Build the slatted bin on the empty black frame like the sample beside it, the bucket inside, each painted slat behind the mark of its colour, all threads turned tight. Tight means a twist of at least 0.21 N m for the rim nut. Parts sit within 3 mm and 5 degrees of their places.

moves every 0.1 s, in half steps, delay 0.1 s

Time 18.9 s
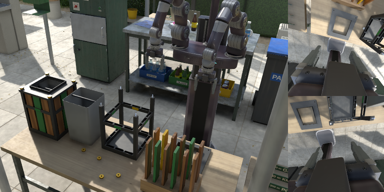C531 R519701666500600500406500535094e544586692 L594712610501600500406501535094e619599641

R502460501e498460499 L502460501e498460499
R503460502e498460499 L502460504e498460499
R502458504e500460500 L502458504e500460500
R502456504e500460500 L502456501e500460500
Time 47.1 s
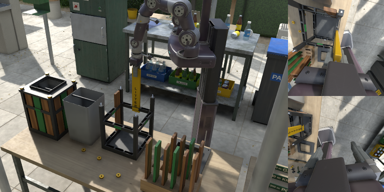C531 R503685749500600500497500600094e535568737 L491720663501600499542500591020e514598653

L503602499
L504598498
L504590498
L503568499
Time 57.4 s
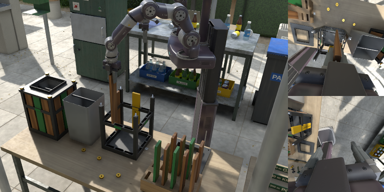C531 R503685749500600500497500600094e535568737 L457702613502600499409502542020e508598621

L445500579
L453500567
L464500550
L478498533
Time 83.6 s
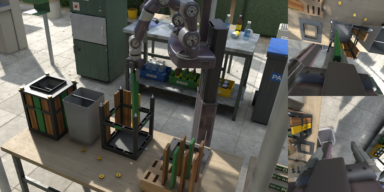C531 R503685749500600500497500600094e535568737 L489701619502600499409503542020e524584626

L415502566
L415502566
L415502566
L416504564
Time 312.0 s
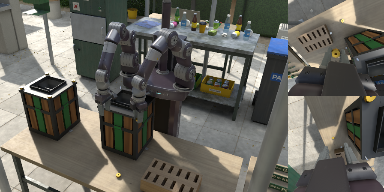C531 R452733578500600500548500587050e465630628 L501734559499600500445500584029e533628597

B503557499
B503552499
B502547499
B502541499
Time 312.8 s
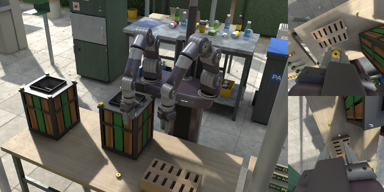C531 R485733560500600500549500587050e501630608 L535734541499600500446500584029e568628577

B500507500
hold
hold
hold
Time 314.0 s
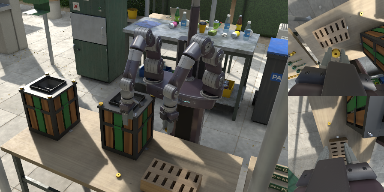C531 R482738564501600500535500594050e501630608 L537734540500600500446500584029e572628575

R480582491500466500500
R482592488500466500500
R481594485499466502500
R481594485499464502500
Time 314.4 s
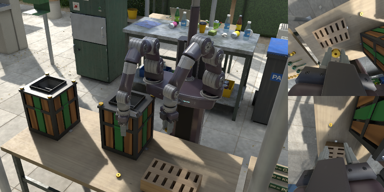C531 R477757562501600501509499600050e495642599 L537734540500600500446500584029e572628575

R481594485497464501500
R481594485497464501500
R483596486497464501500
R485596487496464502500
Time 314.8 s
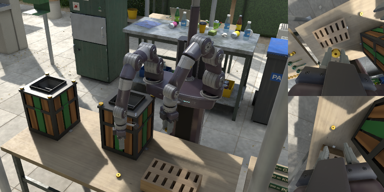C531 R473778558501600501482499598050e489659590 L537734540500600500446500584029e572627575

R486596488498464503500
R488594489499464502500
R491596492497464501500
R494594494497466501500
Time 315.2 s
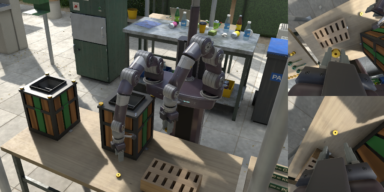C531 R469800556501600501456500590050e485679585 L537734540500600500446500584029e572627575

R495592497499466502500
R497590498499466502500
R501580498497470501500
R503566499497476501500
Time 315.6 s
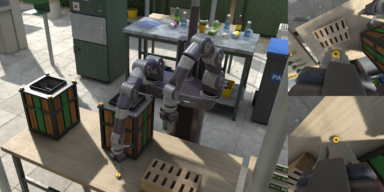C531 R468820555501600501435500576050e484700584 L537734540500600500446500584029e572627575

R502544501498484503500
R502524501498490503500
R501508498
R501502498
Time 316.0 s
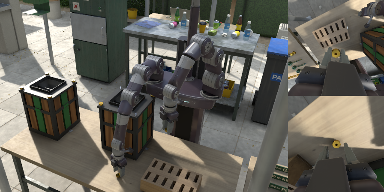C531 R468829555500600500427500568050e485712585 L537734540500600500446500584029e572627575

hold
hold
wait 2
R499510502
R497522501
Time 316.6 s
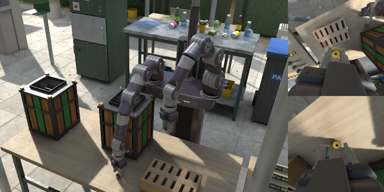C531 R468829554499600500427500568050e485712585 L537734540500600500446500584029e572627575

R497524501
R497520501
R499512502
R500502500498498499500
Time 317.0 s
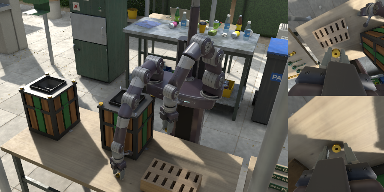C531 R467835554500600500427500568050e485719587 L537734540500600500446500584029e572627575

R502498501
R502498501500500500460
R502498501500500500460
R502498501500500500460
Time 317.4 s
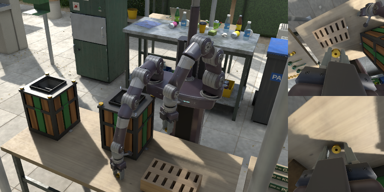C531 R467835554500600500426500568050e485719587 L537734540500600500446500584029e572627575

R501498503500500500472
R500496500
R500484500
R500466500
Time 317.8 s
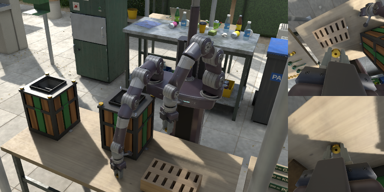C531 R467835554500600500426501568028e485719587 L537734540500600500446500584029e572627575

R502438501500496500500
R502414501502494501500
R500398500502494501500
R500390500501494498500 L502498504
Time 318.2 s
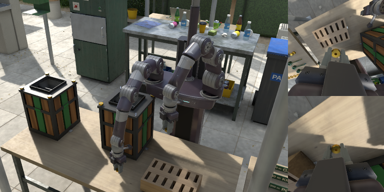C531 R467820554499600499424500565028e484705585 L537734540500600500446500584029e572627575

R502388501501494498500 L503498514
R502390501503494499500 L505498528500498500500
R500390500503494499500 L508498553500494500500
R500390500501494498500 L505498575500492500500
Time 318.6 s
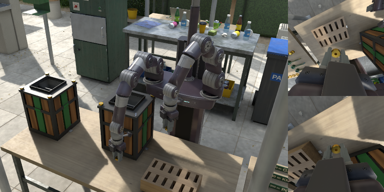C531 R467796554500600499421500562028e484682585 L537734544500600500444500583029e572627577

R502388501501494498500 L498498593500490500500
R501388503503494499500 L488500600502488501500
R499388509502494501500 L473502600503488499500
R498392518500492500500 L462502592503488499500
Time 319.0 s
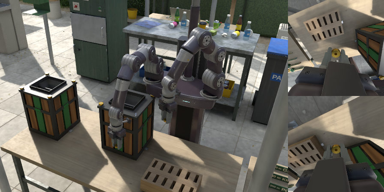C531 R467772555500600499419500558028e486661589 L535734564500600499438501578029e573623587

R494396530501492498500 L447502585502488501500
R493400543503492499500 L433502578502488501500
R490410558503492499500 L424504567502488501500
R487420573501492498500 L416504557502488501500
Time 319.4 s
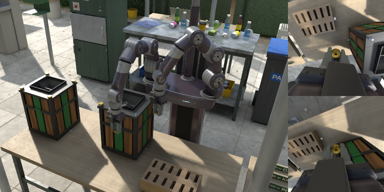C531 R466751562499600499415500553028e490643600 L523735581501600499431502572029e567624595

R485432586501492498500 L408504547502490501500
R484448595503492499500 L408504540502490501500
R485464601503492499500 L416502532502492501500
R483474607502492501500 L427504526501494503500
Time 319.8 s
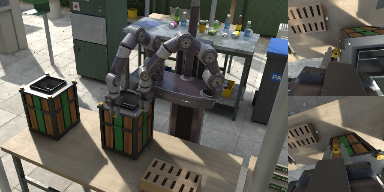C531 R462738582500600499412501548028e492630615 L503737591502600499425502567029e555631599

R484484610502494501500 L450512517501494503500
R486492611504494501500 L469518510501494503500
R488496608504494501500 L487520505
R491496610502494501500 L497520501
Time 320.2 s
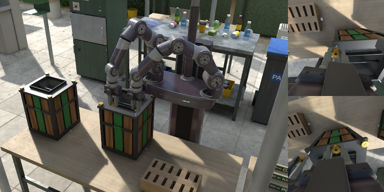C531 R458736605500600499410501543028e493624629 L493740594501600499423501563029e547638601

R495496612502494501500 L503512499500498500500
R497498611503494499500e501488544
R502498612503494499500e498486542 Le497500501
R503498610503494502500
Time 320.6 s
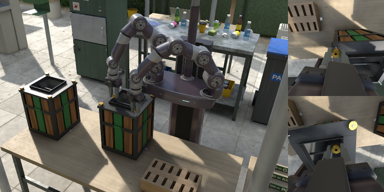C531 R457736629501600498408501539028e494622640 L493742594501600500422501563029e545639600

R508498609503494502500
R513496610503494499500
R517496610503494499500
R518498609504494501500
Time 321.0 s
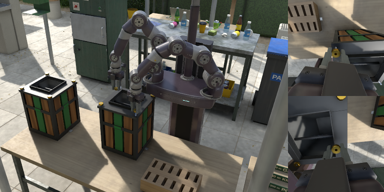C531 R459735653500600498406501535028e496620649 L493742594501600500422501563029e545639600

R518500599504494501500
R517500589503494499500
R512506564503496499500
R509514540503496499500
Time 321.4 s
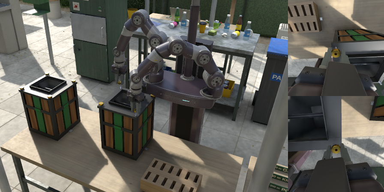C531 R462736673500600499405500530028e497620658 L493742594501600499422501563029e545639600

R507520519
R503520507
R502512501
hold
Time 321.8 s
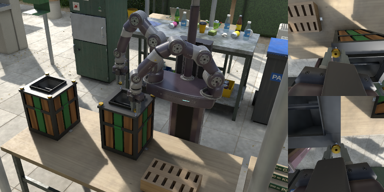C531 R463740676500600500404500529028e494623661 L493742594501600499422501563029e545639601

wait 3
R501498498
hold
R501498498
hold
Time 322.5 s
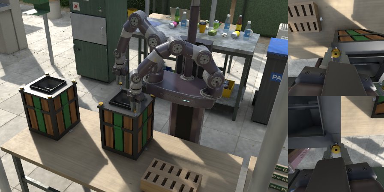C531 R463741676500600500404500529028e493623661 L493742594501600499422501563029e545639601

hold
R502506501 L501506498
R502512501 L501512498
R501516498 L501516498
R501518498 L503518499
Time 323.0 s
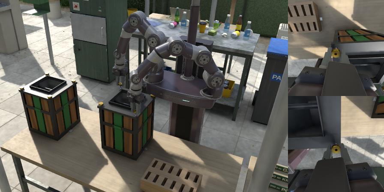C531 R463742676500600500404500529028e492624662 L493744594501600499422501563029e544640600

R503516499 L503516499
R503514499 L503512499
L501506498
hold
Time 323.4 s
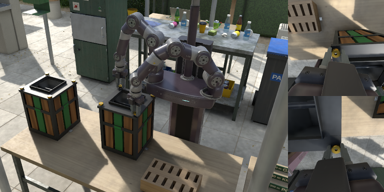C531 R463746676500600500404500529029e489626663 L493747594501600500422501563029e543642600

hold
R500500500500542500500 L500502500500546500500
R500500500500584500500 L500502500500590500500
R501500498500602500500 L500502500500606500500
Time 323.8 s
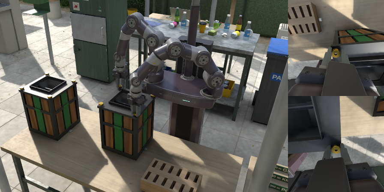C531 R463746676500600500409500540028e489626663 L493747594501600499431501572029e543642600

R501500498500602500500 L502502501500608500500
R501500498500602500500 L502502501502610501500
R501500498500602500500 L502502501502610501500
R501500498500602500500 L502502501500608500500
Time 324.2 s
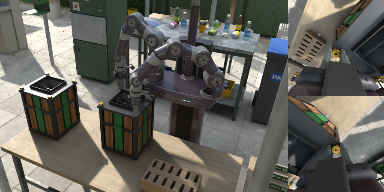C531 R463746676500600500462500593028e489626664 L493747594501600500505500600029e543642600

R501500498500602500500 L502502501500608500500
R501500498500602500500 L502502501500610500500
R501500498500602500500 L502502501500610500500
R501500498500602500500 L503502499500610500500
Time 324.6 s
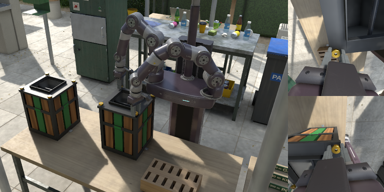C531 R463746676500600500537500593028e488626664 L493747594501600499575499566029e543642600

R501500498500600500500 L503502499500608500500
R501500498500602500500 L503502499500608500500
R500500500500602500500 L503502499500608500500
R500500500500602500500 L503502499500608500500
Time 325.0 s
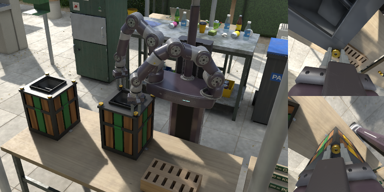C531 R463746676500600500592500540028e488626663 L493748594501600499599499490029e543642600

R500500500499602502500 L503502499500608500500
R500500500499602502500 L501502498500608500500
R500500500500600500500 L501502498500600500500
R500500500500602500500 L501502498500564500500
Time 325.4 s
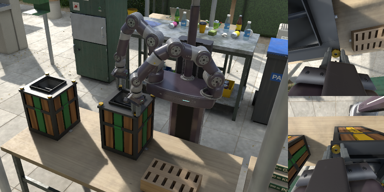C531 R463746676500600500594500465028e488626664 L493748594501600499561499421029e543642600

R500500500500602500500 L501502498500526500500
R500500500500602500500
R500500500500602500500
R500500500500602500500
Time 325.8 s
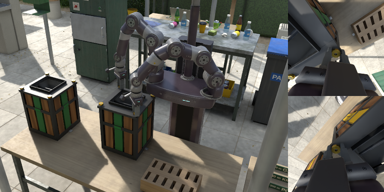C531 R463746676500600500543500410028e488626664 L494748594501600499536499407029e543642600

R500500500500594500500
R500500500500558500500
hold
hold
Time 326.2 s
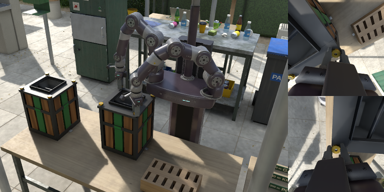C531 R463746676500600500481500402028e488626664 L494748594501600499536499407029e543642600

hold
R500500500500500500513 L501502498500500500513
hold
hold
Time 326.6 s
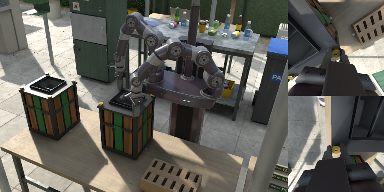C531 R462746676500600500479500402041e488626664 L494748594501600499536499407030e543642600

hold
R504498498499474502500 L504498501500474500500
R504498498499432502500 L504498501500432500500
R503498499502402501500 L503498499500402500500
